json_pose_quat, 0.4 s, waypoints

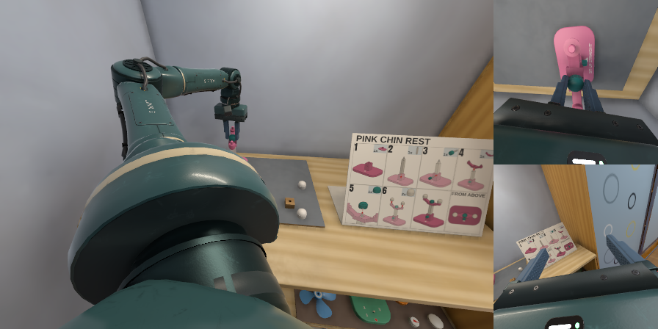R 428 -226 381, 86 51 -7, 51 -86 -3, 110. L 247 702 190, 0 1 -100, -80 60 0, 28. Base. Head 68 36. Camera 62 81 526, 30 75 -59, 93 -37 0
{"right": {"position": [0.428, -0.226, 0.381], "rotation": [0.188, -0.708, -0.183, -0.655], "gripper": 0.110}, "left": {"position": [0.247, 0.702, 0.190], "rotation": [0.002, -0.448, 0.894, 0.002], "gripper": 0.028}, "base": [0.000, 0.000, 0.000], "head": [1.193, 0.633]}

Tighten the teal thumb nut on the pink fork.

{"left": {"position": [0.247, 0.702, 0.191], "rotation": [0.001, -0.673, 0.740, 0.003], "gripper": 0.043}}
